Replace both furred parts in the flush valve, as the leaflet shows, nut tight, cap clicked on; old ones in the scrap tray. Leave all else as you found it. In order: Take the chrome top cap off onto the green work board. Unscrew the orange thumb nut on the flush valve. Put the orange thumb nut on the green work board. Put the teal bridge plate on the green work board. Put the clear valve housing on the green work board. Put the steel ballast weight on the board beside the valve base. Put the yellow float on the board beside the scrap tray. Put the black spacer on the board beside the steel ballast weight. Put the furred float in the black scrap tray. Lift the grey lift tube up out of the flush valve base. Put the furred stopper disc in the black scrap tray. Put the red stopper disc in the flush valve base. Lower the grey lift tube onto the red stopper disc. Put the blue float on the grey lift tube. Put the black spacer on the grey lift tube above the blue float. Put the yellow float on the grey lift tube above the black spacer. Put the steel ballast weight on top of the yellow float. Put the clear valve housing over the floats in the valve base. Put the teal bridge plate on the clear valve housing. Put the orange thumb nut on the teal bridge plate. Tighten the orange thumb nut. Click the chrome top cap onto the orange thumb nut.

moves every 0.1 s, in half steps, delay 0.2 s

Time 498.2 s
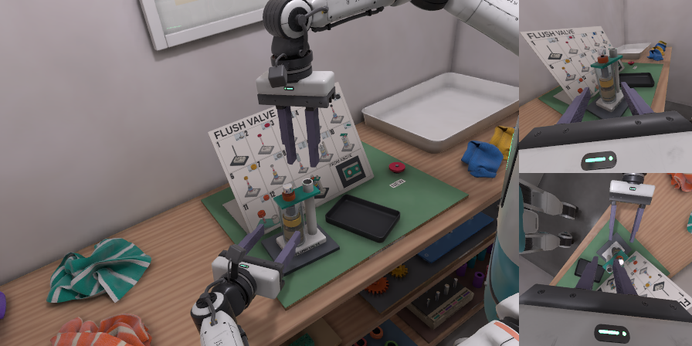C533 R507598403500600499414501551036e575530434 L491638399541521589591500458075e493596276

R486516516500536500500
R486518516500536500500e496502493
R487518514500536500500
R488516516500536500500
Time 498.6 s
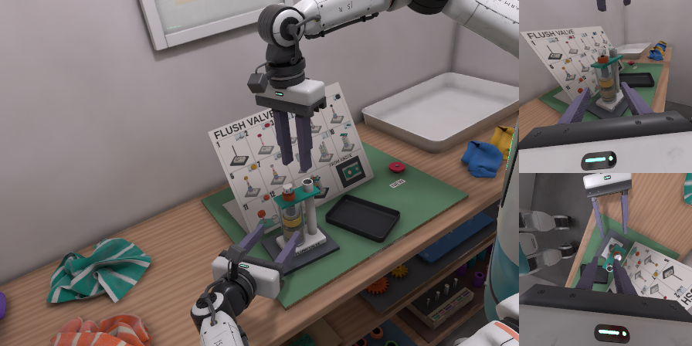C533 R504601407500600500432500573036e574531433 L491638400541521589591500458075e493596276

R488518516500536500500
R487520514500536500500
R489520513500536500500
R489520513501536502500
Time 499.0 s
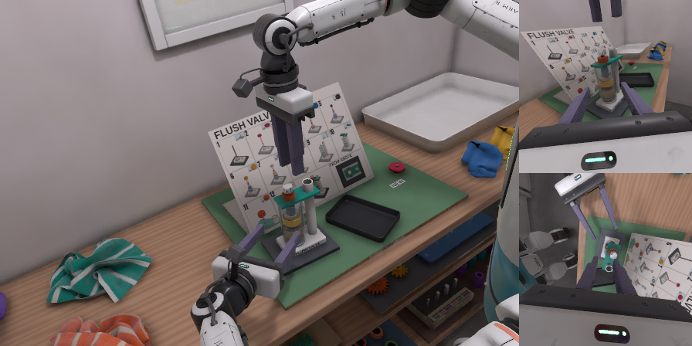C533 R501605410500600500454501589036e572533432 L491638400541521589591500458075e493596276

R489522511501536502500
R491522511500536500500
R492522508500536500500
R494522508502534499500
